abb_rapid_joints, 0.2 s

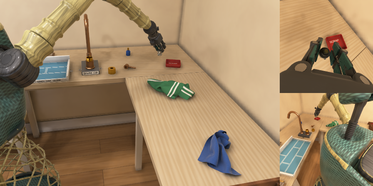R joints 125 9 -15 73 33 -13 149, 1029 -493 1005, 63 -15 -76, -22 -97 1, 33. Torso joints 637. Base. Camera -522 -1014 1604, 79 34 -52, 41 -91 3
MoveAbsJ [125.1,9.4,-14.9,73.1,32.9,-13.1,149.5], vmax, fine, tool0;
g_MoveTo 33.5;
Set_torso [636.6];
Set_base [0.0,0.0,0.0];

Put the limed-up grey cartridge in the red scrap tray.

MoveAbsJ [118.6,9.8,-18.5,63.4,34.6,-16.1,152.6], vmax, fine, tool0;
g_MoveTo 23.7;
Set_base [0.2,0.0,0.0];
